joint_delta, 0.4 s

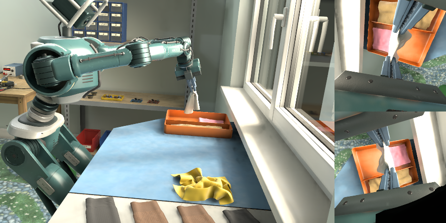R joints 103 -12 -97 54 98 -63 -25, 547 193 932, 30 36 -88, 95 -2 32, 3. L joints 100 54 -89 94 88 -82 -51, 550 275 931, 31 -8 -95, -95 1 -32, 3. Torso joints 268. Base. Camera 530 -1301 1242, -6 96 -28, 100 8 6

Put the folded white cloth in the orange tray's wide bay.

R486482502451495503462498 L490487500473489517491498 B500500500
